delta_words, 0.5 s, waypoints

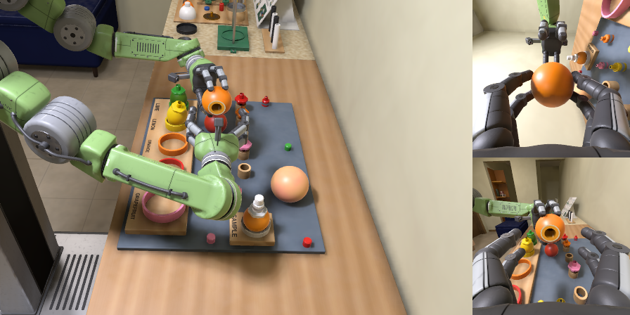R -10 542 762, -2 0 100, 100 0 2, 95, tips 19 -55 147, 18 55 146, -18 55 146, -18 -55 147. L -14 542 845, 36 0 -93, 0 100 0, 57, tips 19 38 147, 18 -35 146, -18 -33 146, -18 36 146. Base. Camera 1604, 4 65 76, 100 -6 0

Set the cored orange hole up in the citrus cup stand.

R left 3 down 1 away 49 tipaway 1 close 15t500507500i500489500m500489500r500509500 L right 0 close 15t500487498i500519496m500520495r500480496 B500500500
